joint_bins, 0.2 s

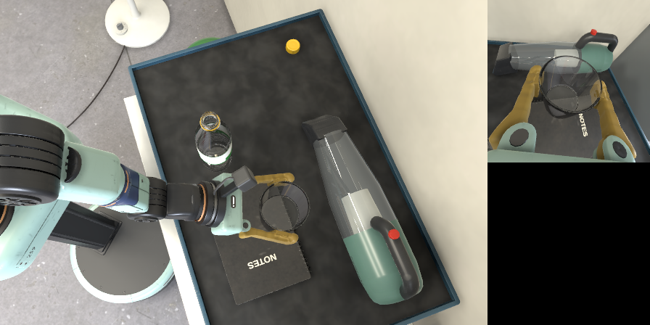R joints -27 49 118 0 -51 0, 468 210 1110, 80 41 -45, 46 -89 0, 81. Torso joints 919. Camera 449 81 1750, -11 25 -96, 90 43 1

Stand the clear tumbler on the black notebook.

137 151 131 128 101 128 184 128
